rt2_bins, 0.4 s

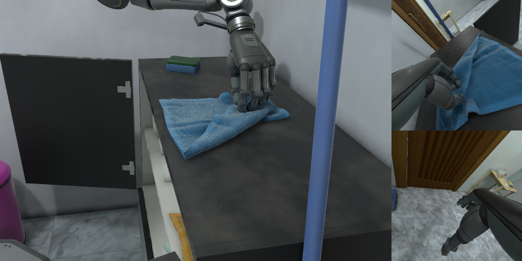R 687 -495 870, 0 0 -100, 100 0 0, 114, tips 18 -13 147, 25 124 148, 5 125 149, -15 125 145, -33 123 122. L 581 503 824, 3 -5 -100, -70 71 -6, 24, tips 18 -35 148, 25 -77 149, 4 -77 149, -15 -77 145, -33 -79 130. Camera 856 -268 1162, -40 79 -46, 88 47 4

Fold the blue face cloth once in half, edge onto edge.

0 128 128 128 128 128 128 0 128 128 128 128 128 128 128 128 128 128 128 128 128 128 128 128 127 128 128 128 128 211 129 126 128 128 131 128 128 131 128 128 131 128 128 131 128
